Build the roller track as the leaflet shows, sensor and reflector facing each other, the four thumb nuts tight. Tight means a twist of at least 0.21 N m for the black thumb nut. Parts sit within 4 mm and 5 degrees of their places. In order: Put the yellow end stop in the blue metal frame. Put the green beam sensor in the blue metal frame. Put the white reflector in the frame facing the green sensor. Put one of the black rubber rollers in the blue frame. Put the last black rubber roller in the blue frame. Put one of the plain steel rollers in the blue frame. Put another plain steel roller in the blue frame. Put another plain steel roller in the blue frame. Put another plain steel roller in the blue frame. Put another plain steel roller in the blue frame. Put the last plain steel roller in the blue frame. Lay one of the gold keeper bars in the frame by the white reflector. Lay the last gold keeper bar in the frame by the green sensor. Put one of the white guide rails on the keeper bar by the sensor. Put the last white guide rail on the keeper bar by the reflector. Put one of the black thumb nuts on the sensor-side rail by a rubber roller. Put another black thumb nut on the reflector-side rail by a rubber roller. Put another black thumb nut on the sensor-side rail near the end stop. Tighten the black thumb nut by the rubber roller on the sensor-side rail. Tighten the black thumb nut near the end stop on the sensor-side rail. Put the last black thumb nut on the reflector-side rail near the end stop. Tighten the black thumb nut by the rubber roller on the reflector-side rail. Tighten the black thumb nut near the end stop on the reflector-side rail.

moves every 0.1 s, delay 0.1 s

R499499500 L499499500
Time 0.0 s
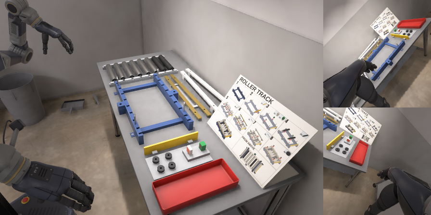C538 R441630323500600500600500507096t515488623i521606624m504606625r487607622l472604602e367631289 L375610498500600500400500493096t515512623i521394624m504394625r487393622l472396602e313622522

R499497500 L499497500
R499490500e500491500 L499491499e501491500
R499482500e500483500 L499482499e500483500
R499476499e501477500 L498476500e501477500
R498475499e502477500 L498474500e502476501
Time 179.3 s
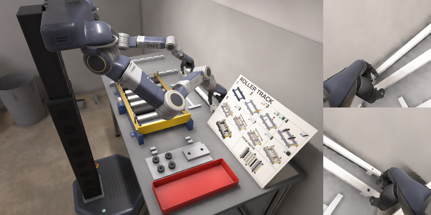C538 R572682495500600501594499535023t515520624i515573625m507543574r490540566l478539560e506629416 L540682579501600500406501465023t515479624i515426625m506457574r490460566l479461560e436631581

hold
hold
L499499500
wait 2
R499506500 L499506500e503498501
R500513501500501500500 L499512500
R499515501 L499515501
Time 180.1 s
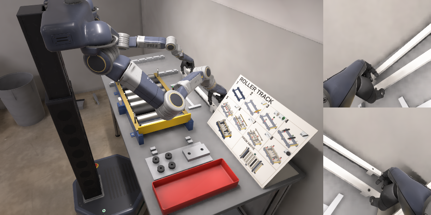C538 R571683495500600501594499535023t515520624i515573625m507543574r490540566l478539560e506629417 L540683579501600500406501465023t515479624i515426625m506457574r490460566l479461560e436630581

R499513500 L499514500
R499511499 L499512499
R499509499 L499508499
L499504499
hold
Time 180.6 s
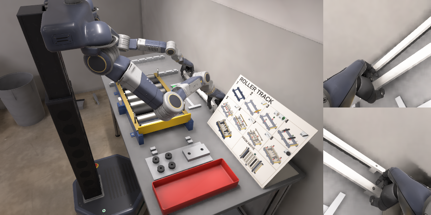C538 R571690495500600500594500534023t515520624i515573625m507543574r490540566l478539560e505632418 L540690579501600500406501465023t515479624i515426625m506457574r490460566l479461560e437632579

hold
hold
R499500499t500506500i500495500 L499500500t500495500i500504500
hold
Ri500494500 Lt500495500i500504500
R500500500t500504500i500494500 Lt500496500i500504500
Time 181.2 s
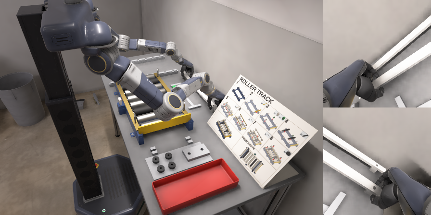C538 R571691495500600500594500534016t515525624i515569626m507543574r490540566l478539560e505632418 L540691579501600500406501465017t515475624i515430625m506457574r490460566l479461560e437633579

Rt500504500i500494500e503496501 Lt500497500i500504500
Rt500504500i500494500 Lt500497500i500504500
R499499499t501500500i500498499 Lt500496500i500504500
Rt501508498i501491497m500500499r500500498l501500499 Li500504500
Rt502517495i503483494m500500497r500500497l501500497 Lt499500500i500501500
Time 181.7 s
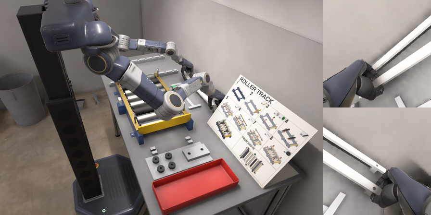C538 R572691495500600500594500534010t515528624i515563625m507544574r490540566l479539560e505631418 L540691579501600500406501465010t515471625i516435626m506457574r490460566l479461560e437633579

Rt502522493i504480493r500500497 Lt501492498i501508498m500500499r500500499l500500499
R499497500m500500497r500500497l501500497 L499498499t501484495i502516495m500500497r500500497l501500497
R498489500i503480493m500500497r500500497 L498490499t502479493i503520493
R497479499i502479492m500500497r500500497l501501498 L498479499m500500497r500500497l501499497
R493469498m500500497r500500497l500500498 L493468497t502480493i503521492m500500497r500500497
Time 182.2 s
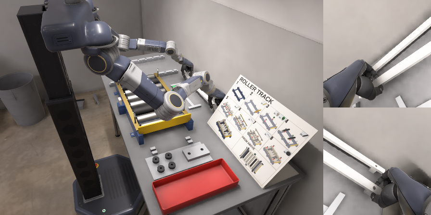C538 R571687495500600500594500534009t515529624i516563625m507544569r490540561l479539555e506630417 L540687579501600500406501465008t515469624i516436625m506456571r490460563l479461557e436632580

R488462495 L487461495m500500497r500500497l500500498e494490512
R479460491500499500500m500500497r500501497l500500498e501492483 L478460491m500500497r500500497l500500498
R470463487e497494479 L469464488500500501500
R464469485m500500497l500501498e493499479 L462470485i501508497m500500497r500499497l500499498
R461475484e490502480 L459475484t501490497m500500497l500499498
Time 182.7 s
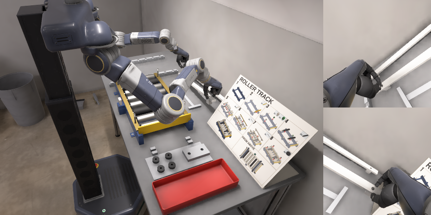C538 R559667490501600501594499535009t516529624i515562625m507544565r490541558l479540552e504628407 L527667574501600500406501465000t516459621i517448621m507456567r490460559l479460553e427630586

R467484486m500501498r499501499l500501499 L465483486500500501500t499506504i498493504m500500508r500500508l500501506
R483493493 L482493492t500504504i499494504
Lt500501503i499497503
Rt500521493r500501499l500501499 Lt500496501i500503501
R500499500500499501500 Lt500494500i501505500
